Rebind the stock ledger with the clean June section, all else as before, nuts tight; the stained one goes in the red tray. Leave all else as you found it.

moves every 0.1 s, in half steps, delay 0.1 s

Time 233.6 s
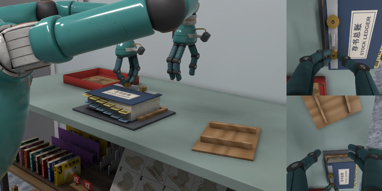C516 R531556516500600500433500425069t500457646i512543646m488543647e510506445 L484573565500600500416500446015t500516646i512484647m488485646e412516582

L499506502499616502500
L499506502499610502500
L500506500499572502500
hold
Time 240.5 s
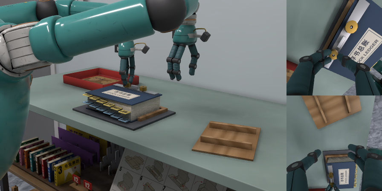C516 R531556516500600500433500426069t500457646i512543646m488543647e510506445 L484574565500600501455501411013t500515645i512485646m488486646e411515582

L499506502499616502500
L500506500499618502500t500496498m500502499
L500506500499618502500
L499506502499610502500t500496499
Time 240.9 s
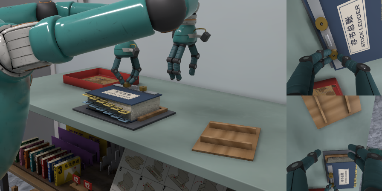C516 R531556516500600500433500426069t500457646i512543646m488543647e510506445 L484574566500600501403500474013t500516645i512485646m488486646e411517582

L498506499499570502500
L498506499499528502500
Li500505498
hold
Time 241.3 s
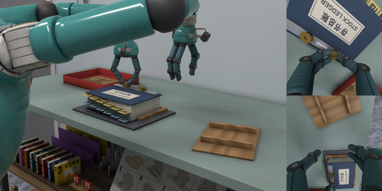C516 R531556516500600500433500426069t500457646i512543646m488543647e510506445 L484574566500600500401500516013t500516645i512485646m488486646e411517582

L500504500t500497499i500504499
L500494500t500499500i500501500m500501500
L500486500500492500500t500501500i500499500m500499500
L500488500500456500500t500503500i500497500m500498500
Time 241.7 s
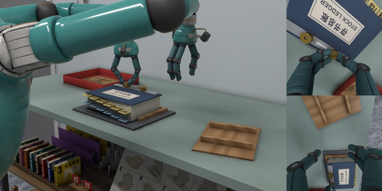C516 R531556516500600500433500425069t500457646i512543646m488543647e510506445 L484573566500600500401500516012t500515645i512485646m488486646e411516582

L500494500500418500500t500507500i500493500m500493500
L500498500500398500500t500510500i500490500m500490500
L501500498501394498500t500509501m500491501
L501500498503392499500
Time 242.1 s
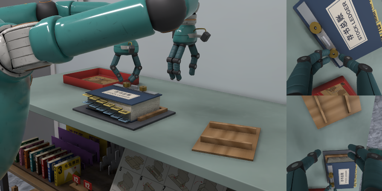C516 R531556516500600500433500425069t500457646i512543646m488543647e510506445 L484572566500600500410500457028t500523645i512478646m488479646e411515582

L501500498501392498500e502486496
L503500499501394498500t500501500i500499501m500498500
L502500501500394500500m500499500
L502500501500394500500
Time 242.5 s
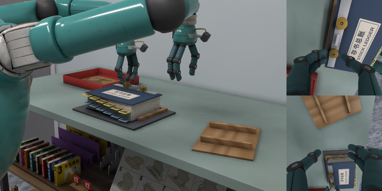C516 R531556516500600500433500426069t500457646i512543646m488543647e510506445 L485572565500600500466500406035t500527646i512474647m488474647e412513581

L502500501501400498500
L501500498501436498500
L500500500500476500500
hold
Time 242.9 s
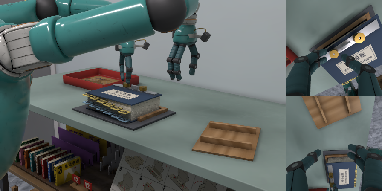C516 R531556516500600500433500426069t500457646i512543646m488543647e510506445 L485572565500600500523500403036t500527646i512474647m488474647e412512581

hold
hold
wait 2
L500510500t500498500i500502500m500502500
L501518498t500494499i500505499m500505499
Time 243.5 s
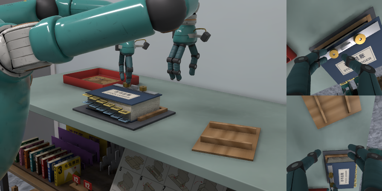C516 R531556516500600500433500426069t500457646i512543646m488543647e510506445 L485572565500600500523500403035t500527645i512474647m488475647e412513581

L499520497t500498499i500502499m500502499
L499516497t500493499i500506499m500505499
L500510500t500501500i500500501m500500501
Lt500501501i500499501m500499501
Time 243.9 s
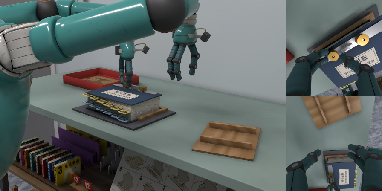C516 R531556516500600500433500426069t500457646i512543646m488543647e510506445 L485576565500600500523500403025t500521645i512479646m488479646e412514581

hold
Li500499500
Lt500496500i500505500m500505500
Lt500495500i500506500
Lt500495500i500506500m500505500
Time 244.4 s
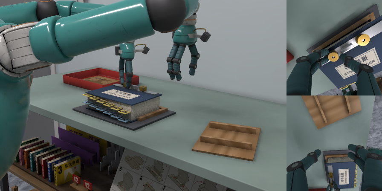C516 R531556516500600500433500425069t500457646i512543646m488543647e510506445 L485576565500600500523500403023t500521645i512480647m488480647e412514581

Lt500495500i500506500m500505500
Lt500499500i500502500m500501500
Lt500488495i500510496m500509496
Lt500477488i500519491m500518492
Lt500470483i500525488m500524489
L500498500500502500500
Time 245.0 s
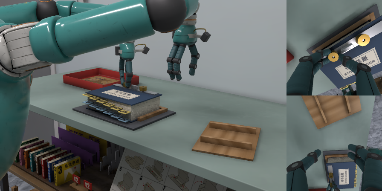C516 R531556516500600500433500425069t500457646i512543646m488543647e510506445 L485576565500600500523500403017t500517645i512484646m488483646e412515581

L500498500500514500500
L498498499500528500500
L498498499500536500500t500476489i500520492m500520492
L500498500500536500500t500480491i500517493m500517494
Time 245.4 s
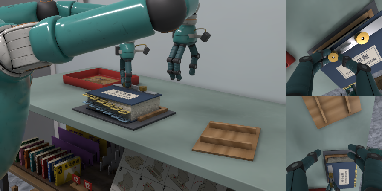C516 R531556516500600500433500425069t500457646i512543646m488543647e510506445 L485576565500600500510500400016t500517644i512484646m488483646e412515581

L500498500499536502500
L500498500499536502500
L498498499498536499500
L498498499498536499500m500517493
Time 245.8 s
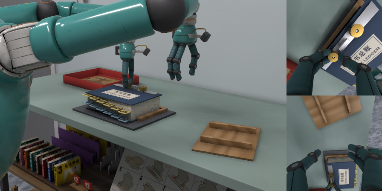C516 R531556516500600500433500425069t500457646i512543646m488543647e510506445 L485576565499600500483500401017t500517645i512484647m488483646e412515581

L500498500500536500500
L500500500500536500500t500478489i500519492
L500498500500536500500t500475488i500521491m500520492
L500498500500536500500t500472485i500523489m500521490
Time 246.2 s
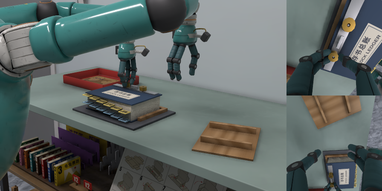C516 R531556516500600500433500425069t500457646i512543646m488543647e510506445 L485576565500600500457500410016t500517645i512484647m488484646e412516582

L500498500500536500500t500471484i500524488m500522490
L500498500499536502500i500524489
L500498500499536502500
L500498500500536500500
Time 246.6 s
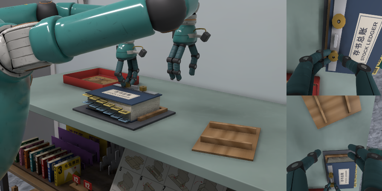C516 R531556516500600500433500426069t500457646i512543646m488543647e510506445 L484576565499600500435500424014t500516644i512484646m488486646e412517582

L500498500498536499500
L501498498498534499500
L501498498500528500500
L501498498500520500500
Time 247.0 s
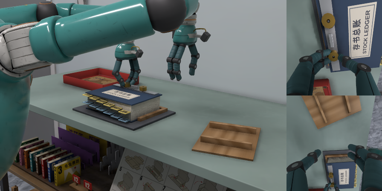C516 R531556516500600500433500425069t500457646i512543646m488543647e510506445 L484576566500600500419500442014t500516644i512484646m488486646e411517582

L501498498500514500500t500472485m500519492
L501498498500512500500
L501498498500514500500
L501498498500512500500
